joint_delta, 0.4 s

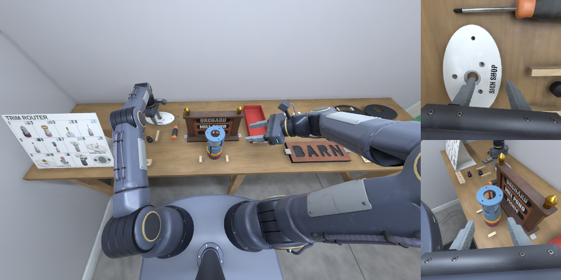R joints 88 -10 62 124 49 63 61, 368 -185 280, 33 71 -62, 90 -43 0, 60. L joints 6 74 -16 29 -5 73 73, 684 309 42, 1 0 -100, -99 14 -1, 56. Torso joints 587. Base. Head -3 56. Camera 44 -4 728, 55 -3 -83, -6 -100 0

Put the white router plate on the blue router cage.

L512533501473501493498500 B500500500
